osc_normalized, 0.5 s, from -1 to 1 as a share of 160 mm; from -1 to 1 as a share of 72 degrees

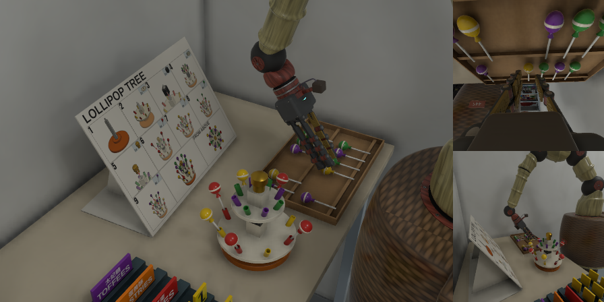R 406 -185 59, -60 -10 -79, 17 -99 -1, 32. Base. Camera -51 712 788, 53 -61 -59, -76 -65 0

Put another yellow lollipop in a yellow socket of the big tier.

[0.012, 0.002, -0.151, -0.005, -0.004, -0.014, 0.58, 0.000, 0.000, 0.000]
